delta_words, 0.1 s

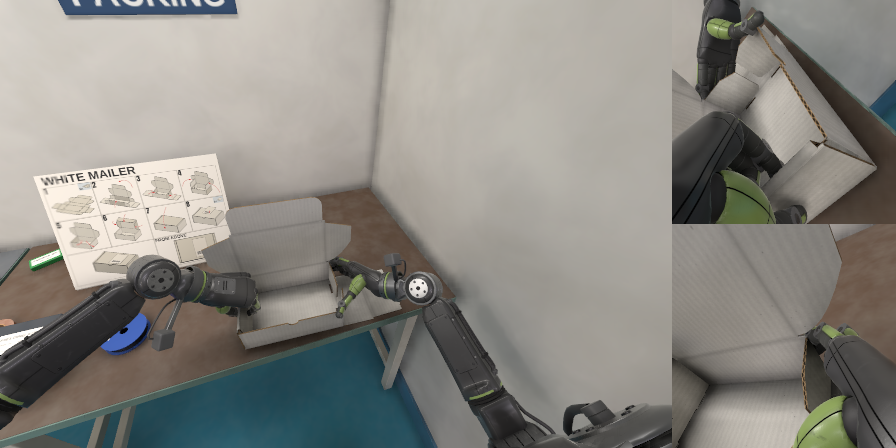R -19 524 382, -86 44 -24, -23 8 97, 96, tips 28 -38 105, 21 130 107, 4 131 108, -13 131 105, -31 126 83. L -204 535 331, -2 98 22, -98 3 -21, 5, tips 15 -28 123, 17 -51 121, 6 -45 59, -10 -43 56, -22 -41 51. Base. Head -18 40. Camera 1428, 0 64 77, 100 0 0

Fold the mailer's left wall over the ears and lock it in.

R left 1 down 8 near 2 tipaway 2 ccw 1t481503502i501498503r500500500l500500500 L left 1 down 22 near 5 tipnear 1 cw 1 tipleft 1 close 5t505464484i504519489m500501504r500500500l501500501 B500500500
